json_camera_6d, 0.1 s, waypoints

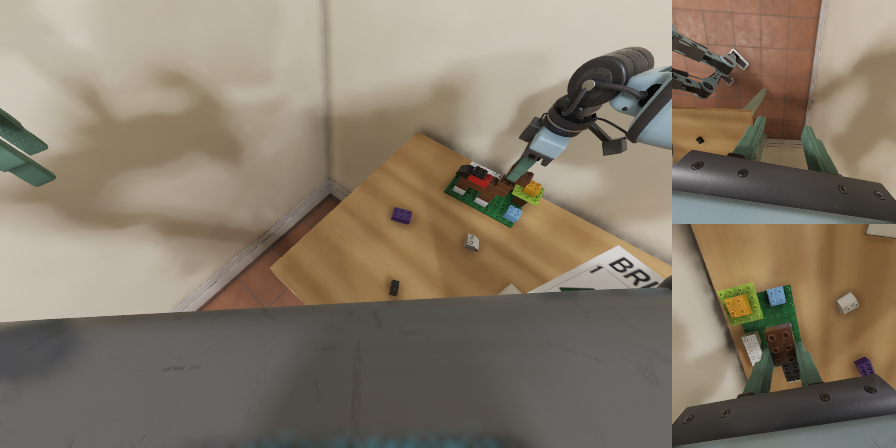R 416 -123 547, -1 49 87, -62 68 -39, 31. L -348 -76 272, 0 49 87, -61 -69 39, 51. Base. Head -3 60. Camera 551, 0 -50 -87
{"right": {"position": [0.416, -0.123, 0.547], "rotation": [0.784, 0.545, -0.297, -0.621, 0.683, -0.385], "gripper": 0.031}, "left": {"position": [-0.348, -0.076, 0.272], "rotation": [-0.790, 0.534, -0.300, -0.613, -0.690, 0.386], "gripper": 0.051}, "base": [0.000, 0.000, 0.000], "head": [-0.052, 1.052]}

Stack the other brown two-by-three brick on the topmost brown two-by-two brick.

{"right": {"position": [0.415, -0.121, 0.554], "rotation": [0.784, 0.546, -0.297, -0.621, 0.683, -0.385], "gripper": 0.000}, "left": {"position": [-0.349, -0.076, 0.272], "rotation": [-0.790, 0.536, -0.298, -0.613, -0.689, 0.387], "gripper": 0.051}, "base": [0.000, 0.000, 0.000], "head": [-0.047, 1.047]}
